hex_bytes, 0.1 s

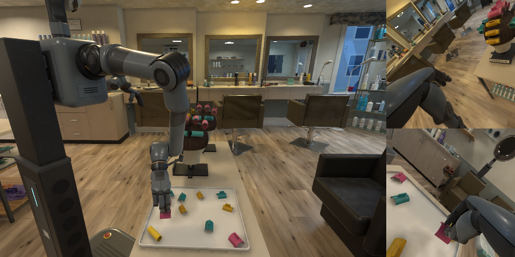R -105 487 567, 3 99 -16, 13 -16 -98, 0, tips 17 38 123, 24 54 125, 6 54 124, -13 40 64. L -394 235 1266, 0 100 0, -51 0 -86, 96, tips 17 13 122, 29 -106 123, 6 -107 125, -18 -107 121. Base. Camera 568, 0 30 95, 100 1 0

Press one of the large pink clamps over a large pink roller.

84177A7317D38038E9FFF8008008008017E07FA8007F17F78008007F0800800800800800800000800800800800800800800800800800800800800800800
